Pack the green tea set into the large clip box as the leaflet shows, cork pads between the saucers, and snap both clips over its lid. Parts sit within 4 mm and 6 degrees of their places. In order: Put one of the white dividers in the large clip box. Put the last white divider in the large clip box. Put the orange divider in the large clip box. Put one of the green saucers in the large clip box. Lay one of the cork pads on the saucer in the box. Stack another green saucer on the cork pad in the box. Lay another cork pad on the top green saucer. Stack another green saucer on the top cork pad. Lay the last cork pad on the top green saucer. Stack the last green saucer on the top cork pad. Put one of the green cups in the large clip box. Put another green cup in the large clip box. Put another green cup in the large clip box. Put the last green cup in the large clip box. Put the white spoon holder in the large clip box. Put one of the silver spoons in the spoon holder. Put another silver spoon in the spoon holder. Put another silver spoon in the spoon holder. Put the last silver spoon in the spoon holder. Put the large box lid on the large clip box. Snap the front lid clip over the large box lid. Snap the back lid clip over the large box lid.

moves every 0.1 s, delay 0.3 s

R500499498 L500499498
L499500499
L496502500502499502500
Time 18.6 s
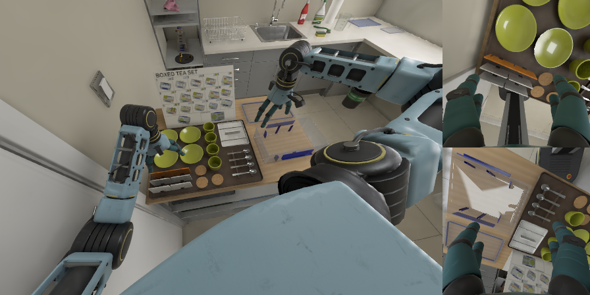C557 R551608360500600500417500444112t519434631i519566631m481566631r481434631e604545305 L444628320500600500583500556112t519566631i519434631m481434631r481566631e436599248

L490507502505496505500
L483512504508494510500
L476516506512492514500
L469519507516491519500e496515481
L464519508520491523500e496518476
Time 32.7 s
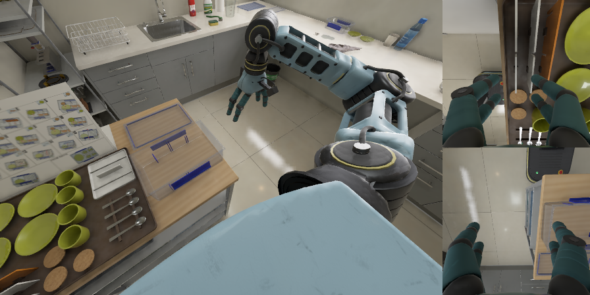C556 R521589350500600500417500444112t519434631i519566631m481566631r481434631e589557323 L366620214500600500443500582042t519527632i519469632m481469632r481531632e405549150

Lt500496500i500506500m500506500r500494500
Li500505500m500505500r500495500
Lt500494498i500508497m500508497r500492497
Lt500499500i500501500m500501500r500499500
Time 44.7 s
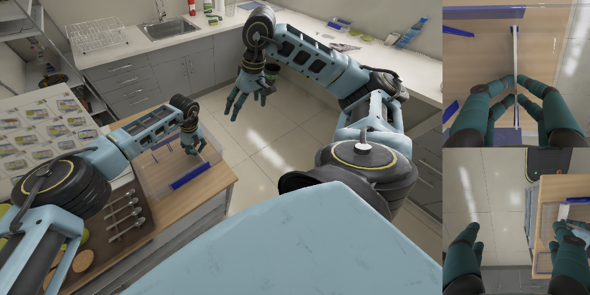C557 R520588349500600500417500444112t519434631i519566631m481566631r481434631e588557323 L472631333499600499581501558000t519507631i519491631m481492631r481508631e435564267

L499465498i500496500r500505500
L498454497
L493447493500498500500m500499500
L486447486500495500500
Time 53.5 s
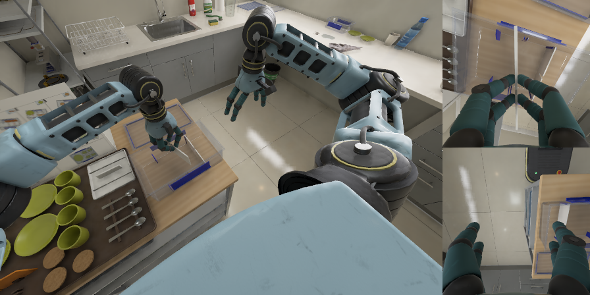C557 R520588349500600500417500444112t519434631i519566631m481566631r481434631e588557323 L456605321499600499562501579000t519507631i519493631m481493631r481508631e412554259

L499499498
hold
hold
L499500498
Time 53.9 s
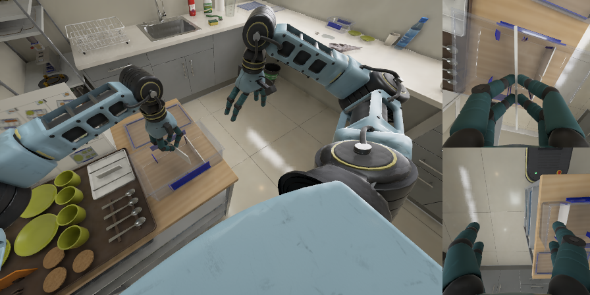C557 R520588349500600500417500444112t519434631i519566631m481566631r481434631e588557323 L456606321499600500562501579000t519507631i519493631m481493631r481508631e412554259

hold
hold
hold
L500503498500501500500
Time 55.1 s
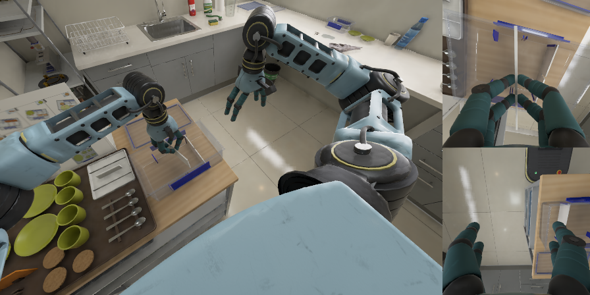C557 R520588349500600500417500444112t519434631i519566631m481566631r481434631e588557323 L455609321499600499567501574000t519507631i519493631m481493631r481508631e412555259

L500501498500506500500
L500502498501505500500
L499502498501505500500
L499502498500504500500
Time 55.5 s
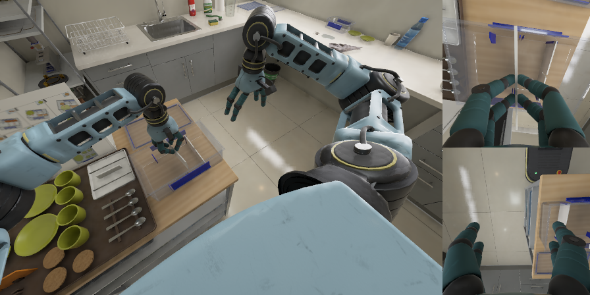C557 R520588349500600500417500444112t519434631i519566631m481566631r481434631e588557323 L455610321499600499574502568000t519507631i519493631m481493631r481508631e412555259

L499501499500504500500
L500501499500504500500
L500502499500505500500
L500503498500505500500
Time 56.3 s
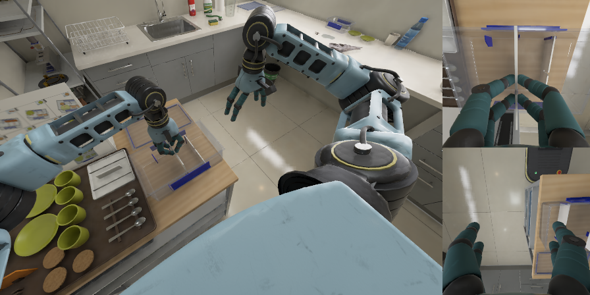C557 R520588349500600500417500444112t519434631i519566631m481566631r481434631e588557323 L455612321499600499580502559000t519507631i519493631m481493631r481508631e412556259

L500523499
L499528498
L499530498
L500529498
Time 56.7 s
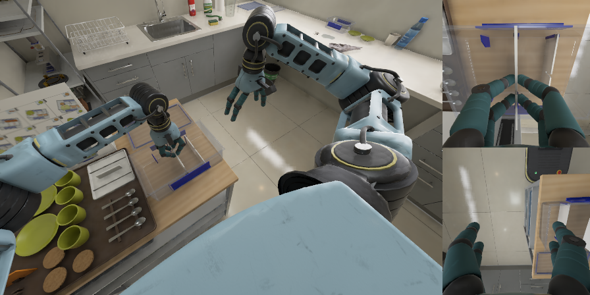C557 R520588349500600500417500444112t519434631i519566631m481566631r481434631e588557323 L455617321499600499581502559000t519507631i519493631m481493631r481508631e412559259

L500526499
L500521499
L500515499
hold
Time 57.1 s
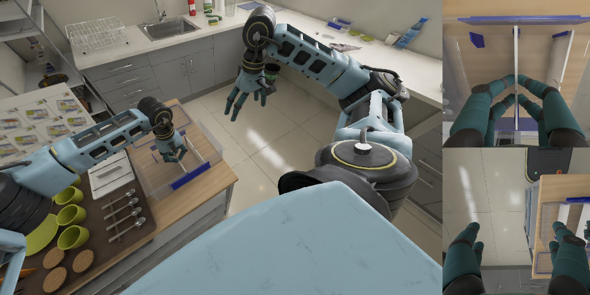C557 R520588349500600500417500444112t519434631i519566631m481566631r481434631e588557323 L455628321499600499581502559000t519507631i519493631m481493631r481508630e413563258

L500503498
hold
hold
hold
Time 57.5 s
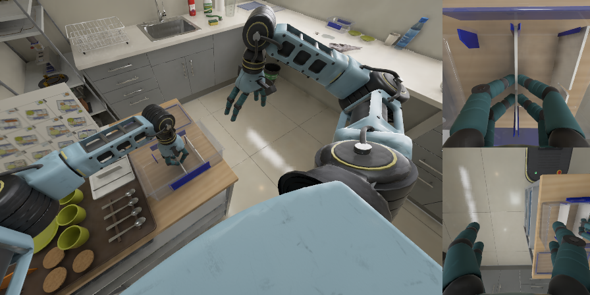C557 R520588349500600500417500444112t519434631i519566631m481566631r481434631e588557323 L455632321498600499581502559000t519507631i519493631m481493631r481508630e414565258

Lt500495498i500509496m500508497r500492496
L499498499t501500500i500501500m500499500r500499500
Lt500502500i500498500m500498500r500502500
L500497499t500504500i500496500m500496500r500504500
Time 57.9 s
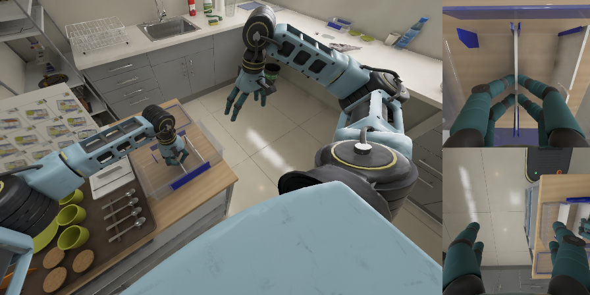C557 R520588349500600500417500444112t519434631i519566631m481566631r481434631e588557323 L455632321499600499581501559000t519507631i519493631m481493631r481508631e414565258

L500490499t500507500i500493500m500494500r500507500
L500479498t500506500i500494500m500494500
L500465498t500503500m500496500r500503500
L498453497i500499499
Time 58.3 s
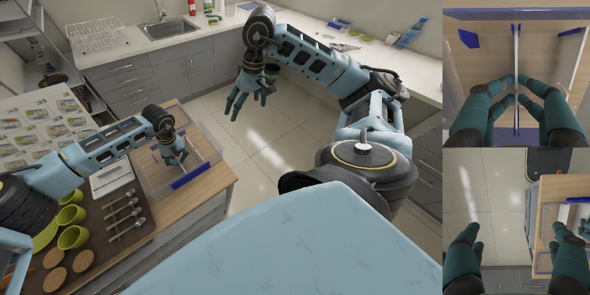C557 R520588349500600500417500444112t519434631i519566631m481566631r481434631e588557323 L455630321499600499581501559007t519512631i519488632m481489631r481512631e414565258

L492446492500497500500
L483447483500493500500
L467464469500487500500
L452482456500481500500
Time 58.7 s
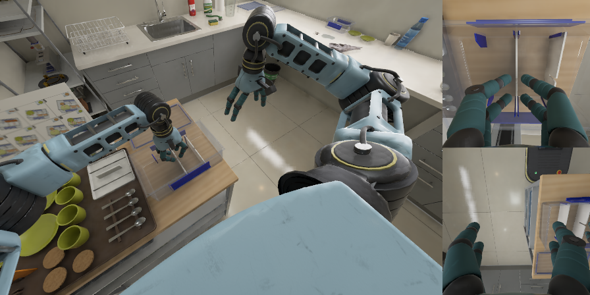C557 R520588349500600500417500444112t519434631i519566631m481566631r481434631e588557323 L455617321499600500580501560014t519515631i519485631m481485631r481515631e411558258

L441498448499477500500
L438505444499476499500
L437508443499475499500
L437508442499475500500
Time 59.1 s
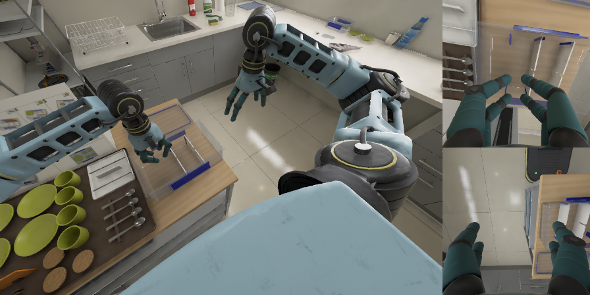C557 R520588349500600500417500444112t519434631i519566631m481566631r481434631e588557323 L441608308499600501568500574014t519515631i519485631m481485631r481515631e397555245

L437508442499474500500e471498426
L437509442499474500500
L437508442499474500500
L437508442499475500500
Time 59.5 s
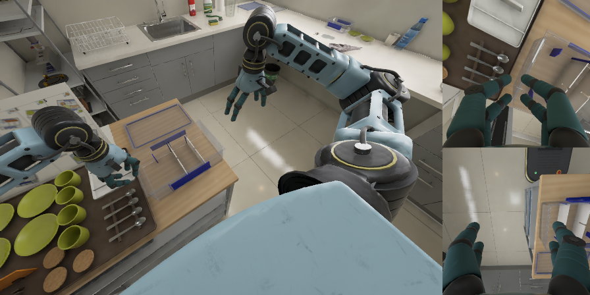C557 R521588349500600500417500444112t519434631i519566631m481566631r481434631e588557323 L421610290499600501544499590014t519515631i519485631m481485631r481515631e384556222

L438508442499475500500
L438508442499475500500
L437508442499474500500
L437507443499474500500
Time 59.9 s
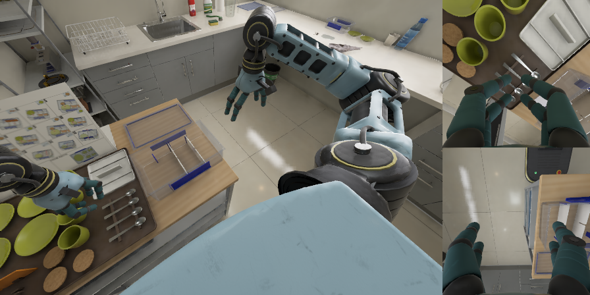C557 R521588349500600500417500444112t519434631i519566631m481566631r481434631e588557323 L400613271500600501516499599014t519515631i519485631m481485631r481515631e381555196

L437507442499475500500
L437507443499475500500
L437507442499475501500
L438507443499475501500
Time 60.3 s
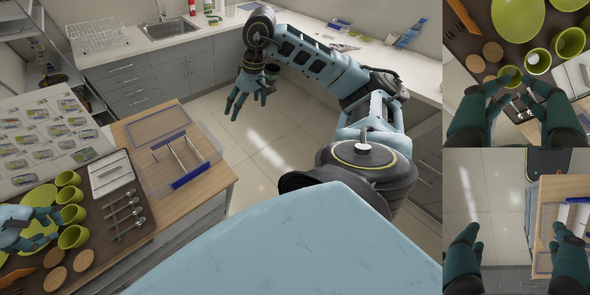C557 R520588350500600500417500444112t519434631i519566631m481566631r481434631e588557323 L379615252500600501486499599014t519515631i519485631m481485631r481515631e386553175

L442506446499476501500
L447506451499478501500
L458505461500483501500
L470504471500487501500
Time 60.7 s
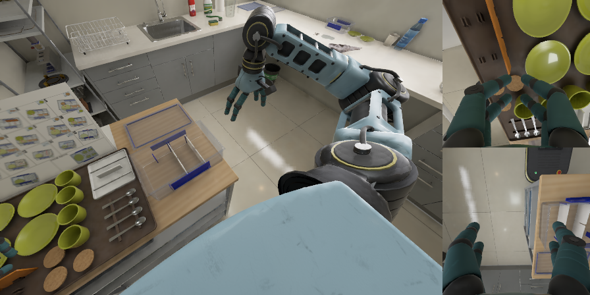C557 R520588350500600500417500444112t519434631i519566631m481566631r481434631e588558323 L358618233500600501459500591014t519515631i519485631m481485631r481515631e392551165

L483502483
L492500491
hold
hold
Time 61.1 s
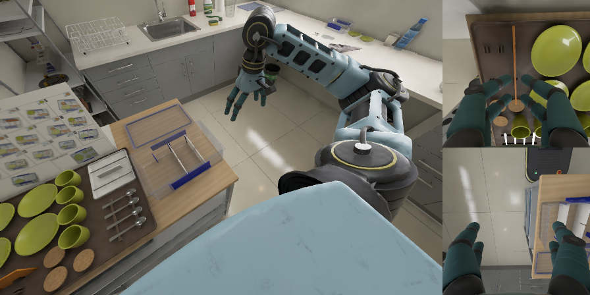C556 R520588350500600500417500444112t519434631i519566631m481566631r481434631e588558323 L347619222500600501444499583014t519515631i519485631m481485631r481515631e393550163

hold
hold
hold
L502499500
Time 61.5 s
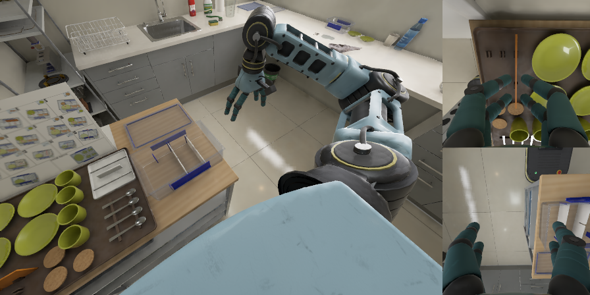C557 R520588350500600500417500444112t519434631i519566631m481566631r481434631e588558323 L346619221500600501443499582014t519515631i519485631m481485631r481515631e393550163

L503499501
hold
hold
hold
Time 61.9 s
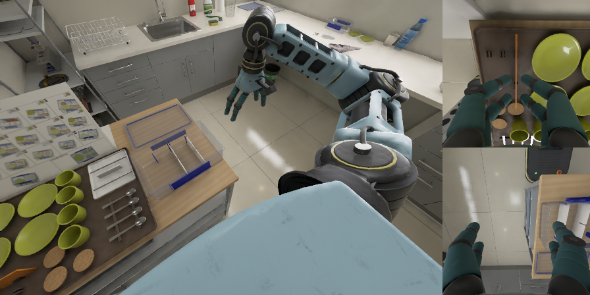C557 R520588350500600500417500444112t519434631i519566631m481566631r481434631e588558323 L346619222500600500443499582014t519515631i519485631m481485631r481515631e394550163

hold
L501506499
L501514499
L500523499
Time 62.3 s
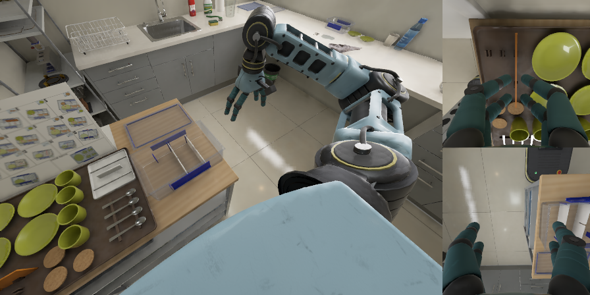C557 R520588350500600500417500444112t519434631i519566631m481566631r481434631e588558323 L346619222500600500443499582014t519515631i519485631m481485631r481515631e393550163

L500527500
L500525500
L501519499
L501511499
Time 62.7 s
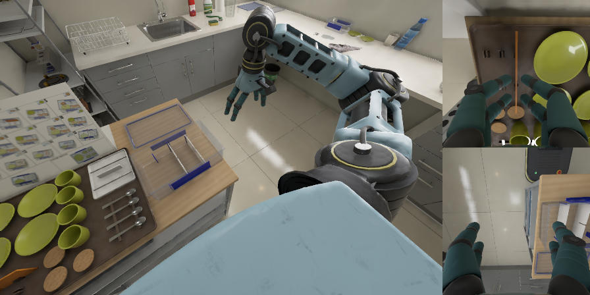C557 R520588350500600500417500444112t519434631i519566631m481566631r481434631e588558323 L346626222500600500443500582014t519515631i519485631m481485631r481515631e393551164

hold
hold
hold
hold
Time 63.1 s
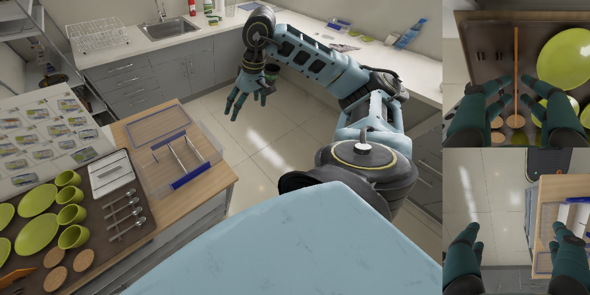C557 R520588350500600500417500444112t519434631i519566631m481566631r481434631e588557323 L346631222500600500443500582014t519515631i519485631m481485631r481515631e392552165

L501500500500499500500t500495500i500504500m500505500r500496500
hold
Lt500495500i500504500m500505500r500496500
L501500499t500495500i500504500m500506500r500495500
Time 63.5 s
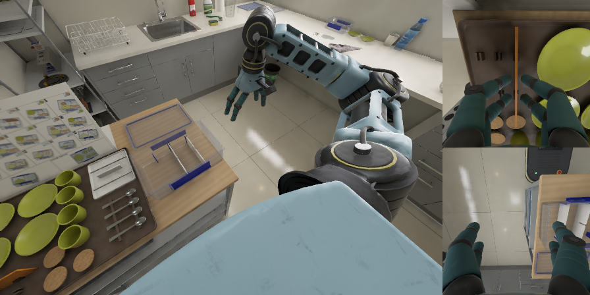C557 R520588350500600500417500444112t519434631i519566631m481566631r481434631e588558323 L346631222500600500443499582012t519514631i519486631m481486631r481514631e392552165

Lt500495500i500504500m500505500
L501499499t500497500i500504500m500503500r500495500
L501494499t500500499i500502500m500500499r500495500
L501488500t500495498i500505498m500508497r500495498
